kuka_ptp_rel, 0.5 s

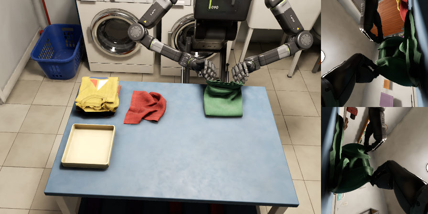R joints 34 45 -73 112 -87 -43 68, 490 -83 116, 100 0 -3, 2 82 58, 0, tips 16 48 124, 19 60 125, 3 49 126, -12 48 121, -27 49 110. L joints 35 42 -73 110 -86 -43 66, 497 67 115, 100 0 -3, -2 82 -58, 0, tips 17 -47 124, 23 -61 127, 3 -46 124, -13 -47 122, -28 -49 109. Torso joints 286. Base. Camera 1538 -280 1034, -69 -2 -73, -4 100 2

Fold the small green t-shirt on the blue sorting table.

R: PTP_REL {A1 -3.73, A2 -0.18, A3 -2.94, A4 -2.36, A5 -8.22, A6 -4.02, A7 2.31}
L: PTP_REL {A1 -3.81, A2 -0.12, A3 -2.87, A4 -2.28, A5 -8.30, A6 -4.02, A7 2.35}
